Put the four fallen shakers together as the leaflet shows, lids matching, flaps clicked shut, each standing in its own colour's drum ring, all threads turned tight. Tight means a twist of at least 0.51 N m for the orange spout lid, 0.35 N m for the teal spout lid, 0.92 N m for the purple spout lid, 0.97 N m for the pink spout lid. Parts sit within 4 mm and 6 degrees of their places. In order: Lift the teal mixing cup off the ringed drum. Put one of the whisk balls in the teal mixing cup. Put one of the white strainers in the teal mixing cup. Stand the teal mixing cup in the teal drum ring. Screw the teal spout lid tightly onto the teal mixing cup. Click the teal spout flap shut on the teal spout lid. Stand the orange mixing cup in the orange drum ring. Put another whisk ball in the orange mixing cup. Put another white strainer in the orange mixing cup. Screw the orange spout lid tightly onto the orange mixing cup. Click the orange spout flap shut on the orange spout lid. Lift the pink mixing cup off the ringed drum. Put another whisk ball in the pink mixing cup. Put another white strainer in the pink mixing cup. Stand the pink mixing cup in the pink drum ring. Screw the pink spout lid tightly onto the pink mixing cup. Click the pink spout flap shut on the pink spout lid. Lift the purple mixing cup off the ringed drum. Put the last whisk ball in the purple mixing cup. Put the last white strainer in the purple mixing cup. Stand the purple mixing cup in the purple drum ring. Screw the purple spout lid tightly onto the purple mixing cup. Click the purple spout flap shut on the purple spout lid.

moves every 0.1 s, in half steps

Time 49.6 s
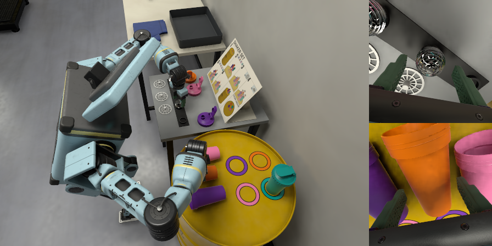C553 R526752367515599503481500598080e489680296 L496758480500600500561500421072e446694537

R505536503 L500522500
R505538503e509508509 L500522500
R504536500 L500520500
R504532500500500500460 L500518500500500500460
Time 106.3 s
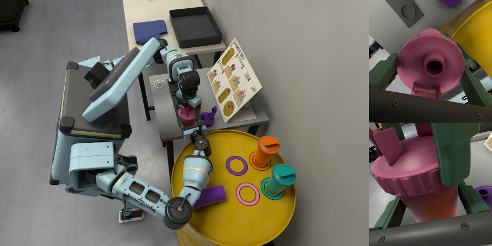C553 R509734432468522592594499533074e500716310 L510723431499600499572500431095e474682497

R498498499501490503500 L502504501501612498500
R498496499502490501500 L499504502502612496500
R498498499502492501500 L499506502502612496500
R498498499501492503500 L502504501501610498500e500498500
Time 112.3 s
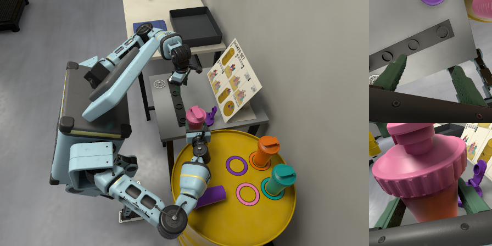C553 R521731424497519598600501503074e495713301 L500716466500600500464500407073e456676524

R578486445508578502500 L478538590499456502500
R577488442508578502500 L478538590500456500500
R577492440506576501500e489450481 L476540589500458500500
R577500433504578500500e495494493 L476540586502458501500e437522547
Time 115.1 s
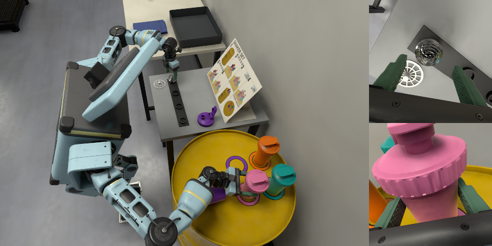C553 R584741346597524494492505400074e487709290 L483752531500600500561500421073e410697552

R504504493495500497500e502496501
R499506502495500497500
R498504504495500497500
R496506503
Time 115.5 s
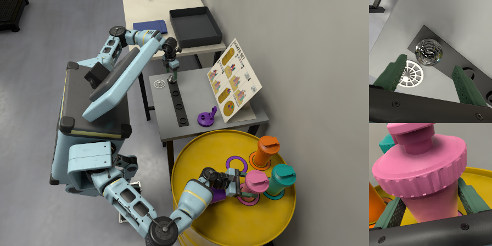C553 R584742346597522493492501400074e487709290 L483752531500600500561501421073e410698552

R499506502500500500510
R500504500500500500506
hold
hold
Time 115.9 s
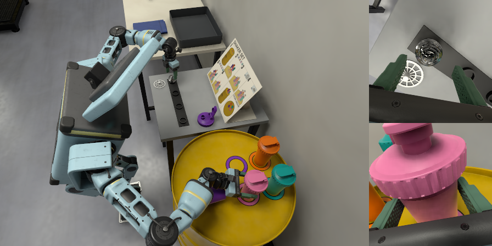C553 R584743346597522493493501400080e487709290 L483752531500600500561500421073e410698552

R496498500502500501526
R472494502
R445486504500498500500
R416478503500488500500
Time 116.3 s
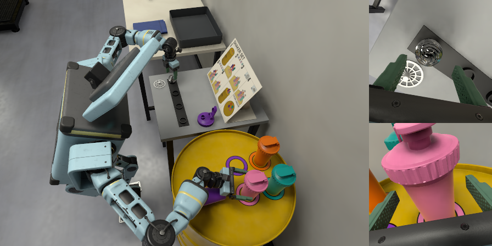C553 R576741347597522495494501400106e485709287 L483752531499600500561500421073e410698552

R404474504500476500500
R428478507500458500500
R459486511498442499500
R474492512498436499480
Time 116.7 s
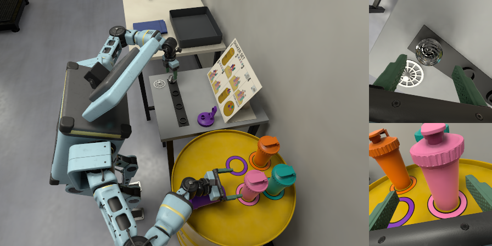C553 R562737349594522527527500404105e469706275 L483752531500600500561500421073e410698552

R478494509500442500500
R481496506499456502500
R484498505498464504500
R487498505496466503500
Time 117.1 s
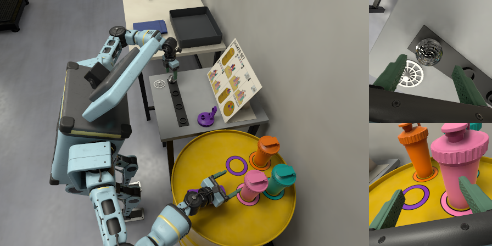C553 R558736350580524555557500418086e459704270 L483752531500600500561500421073e410698552

R487498503496466503500
R487496505498466504500
R487494505496468503500
R485498504493470505500
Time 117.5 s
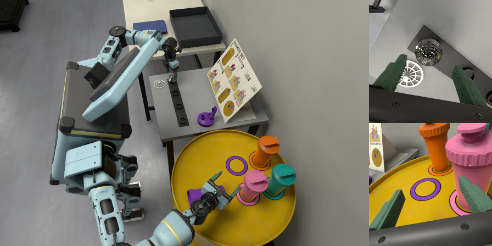C553 R555735351564527572575499434086e458701269 L483752531500600500561500421073e410698552

R486502502488472510500
R487502500487474509500
R487502500485474508500
R485502499487474509500
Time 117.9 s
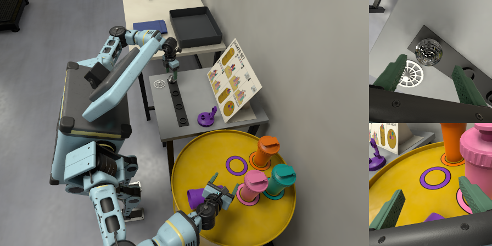C553 R552736351546538580587499450086e460698270 L483752531500600500561500421073e410698552

R487500500487474509500
R480500499480462508500
R467502495467440508500
R458504490456424507500
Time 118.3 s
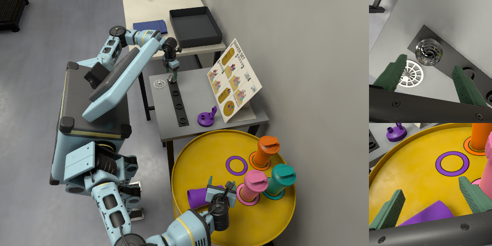C553 R546736350514556581599498484086e467693274 L483752531500600500561501421073e410698552

R454504489452414503500
R454504484449408495500e573466560
R458504481450408484500e557474552
R461506479453408477500e541470544
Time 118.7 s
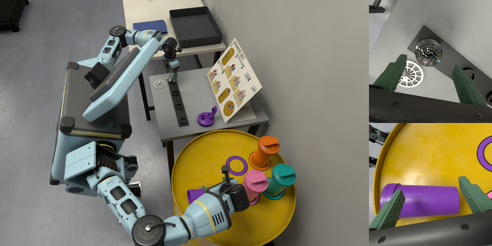C553 R537737346474583549587498549086e481686285 L483752531500600500561501421073e410698552

R467506477457406470500e524470532
R471508477463406462500e506474514
R474506480471406455500e487480494
R477506484479408452500e477502478
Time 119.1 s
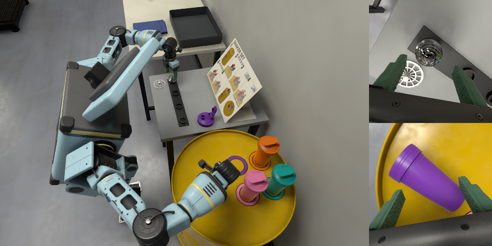C553 R530739342483598508534499594086e482681288 L483752531500600500561500421073e410697552

R479508488489408450500e462522459
R478514489496416454500
R477526493501436462500
R478534496503460477500
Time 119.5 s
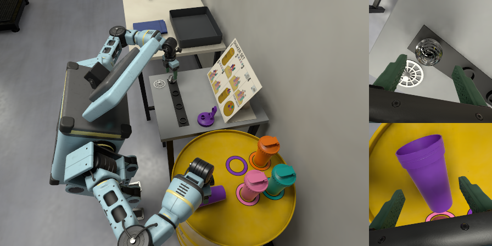C553 R525743340512599503479500598086e473687278 L483752531500600500561500421073e410698552

R487524498503482490500
hold
R500500500500500500500
hold
R500504500 L501502503
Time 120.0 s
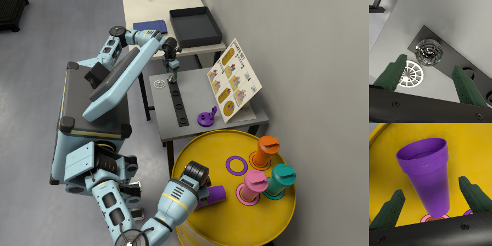C553 R525745340515599504475500597086e470689276 L483752531500600500561500421073e410698552

R503518499 L505508509
R505532498 L505516513
R505538498 L503524508
R506536501 L501528503
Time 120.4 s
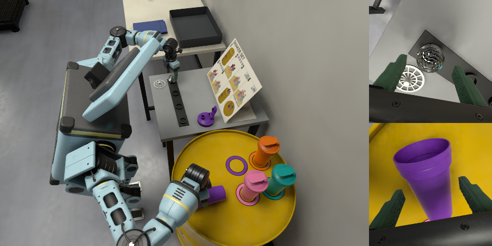C553 R526751339515599504475500597086e471691276 L484755533499600500561501421073e410698552

R504536500 L502528501
R504536500 L502528501
R504536500e506500505 L500528500e500500500
R504532502500498500460 L498526499500500500460
